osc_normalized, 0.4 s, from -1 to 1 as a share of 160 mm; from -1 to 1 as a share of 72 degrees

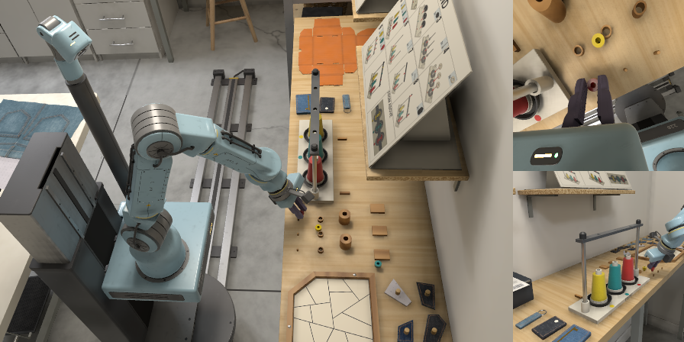R 482 67 47, 48 -16 -86, -33 -95 0, 16. Base. Camera 538 -698 1169, -13 63 -77, 99 9 -10

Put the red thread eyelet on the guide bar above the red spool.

[-0.061, 0.224, 0.413, 0.009, 0.007, 0.054, 1.00, 0.000, 0.000, 0.000]
